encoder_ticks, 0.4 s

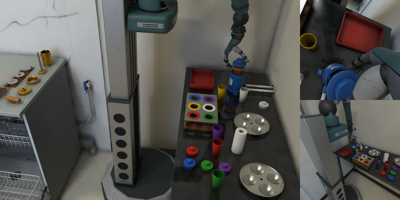R joints -24 59 106 15 -131, 484 148 1021, 54 -26 -80, -72 35 -60, 87, tips 15 -4 125, 21 98 125, 5 98 125. Torso joints 964. Camera 242 -1271 1766, -13 80 -58, 99 16 0
1778,2721,3256,2213,563,87,15,-4,125,21,98,125,5,98,125,964

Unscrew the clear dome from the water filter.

1780,2751,3159,2281,1170,87,15,-4,125,21,98,125,5,98,125,964
